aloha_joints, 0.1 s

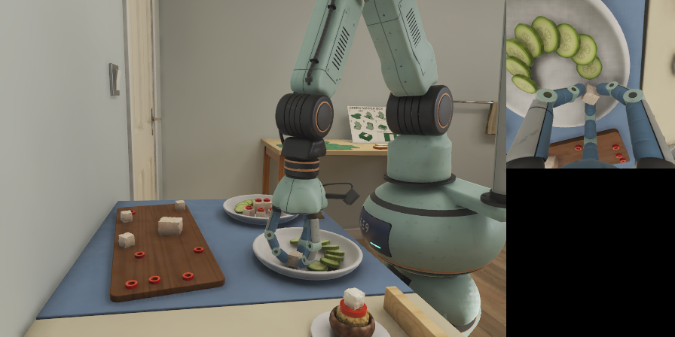R joints -31 28 121 -8 25 -9, 339 215 30, 0 0 -100, 68 73 0, 22, tips 0 -17 146, 16 10 146, -18 10 146. Torso joints 291. Base. Camera 525 780 309, -17 -96 -20, -98 17 3
[-0.542, 0.486, 2.119, -0.142, 0.440, -0.156, 0.15, 0.000, -0.017, 0.146, 0.016, 0.010, 0.146, -0.018, 0.010, 0.146, 0.291, 0.000, 0.000, 0.000]

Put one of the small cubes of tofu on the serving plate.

[-0.545, 0.494, 2.123, -0.164, 0.425, -0.131, 0.13, 0.000, -0.017, 0.145, 0.015, 0.009, 0.145, -0.016, 0.008, 0.145, 0.291, 0.000, 0.000, 0.000]
